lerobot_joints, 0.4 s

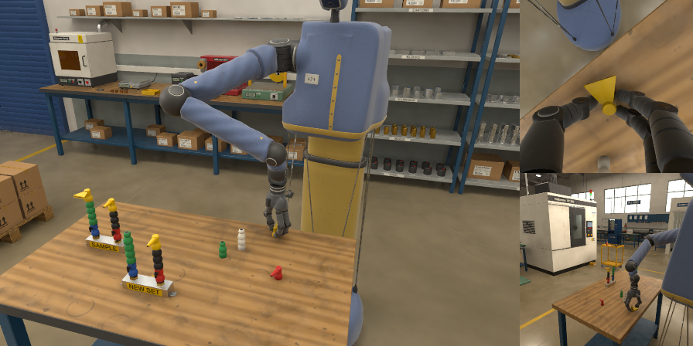R joints 78 24 -119 121 -67 -27 124, 477 -61 30, 1 -1 -100, 49 87 -1, 28, tips 0 -26 177, 15 25 178, -15 25 178. Torso joints 934. Camera 1694 484 867, -82 -42 -40, -46 89 1
{"j1.pos": 78.2, "j2.pos": 24.1, "j3.pos": -118.7, "j4.pos": 121.1, "j5.pos": -66.8, "j6.pos": -26.6, "j7.pos": 123.9, "grip.pos": 19, "thumb_x.pos": 0.0, "thumb_y.pos": -25.6, "thumb_z.pos": 176.6, "index_x.pos": 15.2, "index_y.pos": 25.1, "index_z.pos": 178.3, "middle_x.pos": -15.2, "middle_y.pos": 25.1, "middle_z.pos": 178.0, "t1.pos": 933.9}

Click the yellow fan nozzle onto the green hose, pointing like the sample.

{"j1.pos": 77.6, "j2.pos": 24.3, "j3.pos": -118.8, "j4.pos": 120.5, "j5.pos": -66.2, "j6.pos": -27.2, "j7.pos": 123.1, "grip.pos": 0, "thumb_x.pos": 0.0, "thumb_y.pos": 13.1, "thumb_z.pos": 157.4, "index_x.pos": 15.2, "index_y.pos": -6.8, "index_z.pos": 165.3, "middle_x.pos": -15.2, "middle_y.pos": -5.7, "middle_z.pos": 165.9, "t1.pos": 933.6}
